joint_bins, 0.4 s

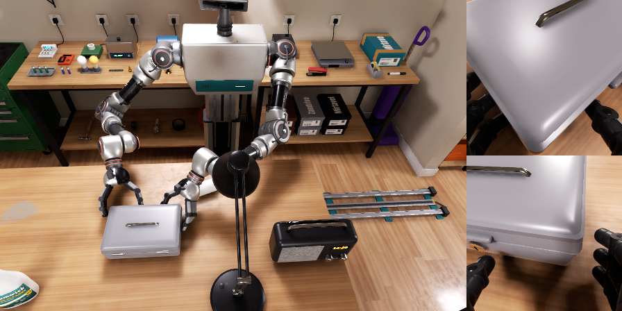R joints 16 48 -18 115 36 -54 111, 668 -392 1173, 81 21 -55, 25 -97 0, 108, tips 0 -64 145, 23 61 147, 0 61 147, -23 62 147. L joints 60 -7 -53 59 -143 54 -83, 705 -210 1167, 55 -53 -64, -69 -72 0, 95, tips 0 54 146, 23 -73 145, 0 -59 146, -23 -43 147. Torso joints 917. Base. Camera 1278 -63 2125, -66 7 -74, 7 100 3

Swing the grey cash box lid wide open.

123 115 131 133 98 117 148 218 128 128 128 128 128 128 128 128 128 128 128 128 128 128 128 128 128 128 128 185 128 128 128 128 128 128 128 128 128 128 128 128 128 128 128 128
